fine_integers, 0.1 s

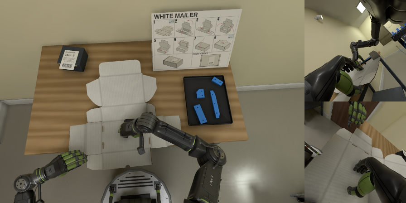R 387 -47 22, -2 -16 -99, 15 98 -16, 52, tips 15 12 125, 21 78 125, 4 81 125, -12 83 122, -28 84 109. L 277 185 44, 29 -73 -62, -22 58 -78, 55, tips 15 -12 124, 21 -82 126, 4 -82 125, -13 -83 122, -27 -84 109. Base. Camera 207 -127 938, 35 -3 -93, -7 -100 0
38675,-4732,2198,-2315,-31154,2506,5245,1512,1179,12471,2055,7774,12490,407,8074,12470,-1241,8257,12171,-2751,8432,10940,27710,18456,4365,-4918,26367,-12698,5531,1475,-1185,12423,2089,-8206,12565,401,-8225,12513,-1270,-8273,12169,-2743,-8440,10927,0,0,0

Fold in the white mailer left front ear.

38492,-4898,1543,-2255,-31075,2725,5688,1516,1186,12473,2147,8479,12579,402,8272,12567,-1243,8257,12172,-2742,8461,10961,27347,18540,3164,-5022,25881,-13347,5535,1465,-1196,12424,2081,-8249,12564,394,-8189,12539,-1283,-8334,12168,-2742,-8444,10926,4,-4,-1
